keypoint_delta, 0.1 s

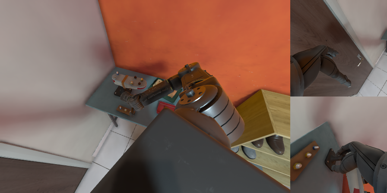R -125 638 432, 5 87 49, -90 -17 39, 27, tips 12 20 105, 20 59 106, 5 59 106, -8 33 56, -18 33 50. L -521 -30 -199, 0 100 0, 76 0 -65, 81, tips 13 10 103, 18 -89 104, 3 -89 105, -11 -90 102, -24 -88 86. Base. Head -50 54. Camera 1522, 0 81 58, 100 0 0

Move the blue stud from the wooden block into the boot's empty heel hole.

R435483502491513475488508487t500500500i500500500m500500500r500500500l500500500 L500500500500500499500500499 B500500500
